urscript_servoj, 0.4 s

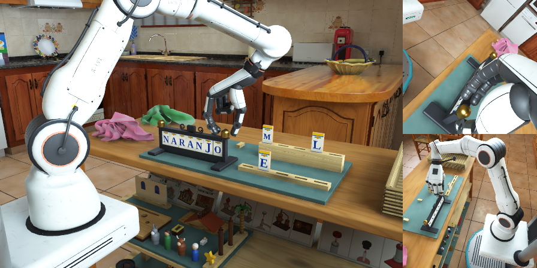R joints 27 26 86 -7 112 -168, 544 -136 132, 1 0 -100, -16 99 0, 37, tips 21 37 177, 34 96 178, 9 96 178, -14 57 94, -30 56 85. Torso joints 395. Camera -350 -651 425, 79 54 -29, 56 -83 -1
servoj([0.4698, 0.4476, 1.4974, -0.1182, 1.9519, -2.9317])
rq_move(186)
set_thumb([0.021, 0.037, 0.177])
set_index([0.034, 0.096, 0.178])
set_middle([0.009, 0.096, 0.178])
set_ring([-0.014, 0.057, 0.094])
set_little([-0.030, 0.056, 0.085])
set_torso([0.395])

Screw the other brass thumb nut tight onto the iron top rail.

servoj([0.4690, 0.4529, 1.4910, -0.1289, 1.9605, -2.9317])
rq_move(204)
set_thumb([0.021, 0.043, 0.177])
set_index([0.034, 0.090, 0.178])
set_middle([0.009, 0.092, 0.179])
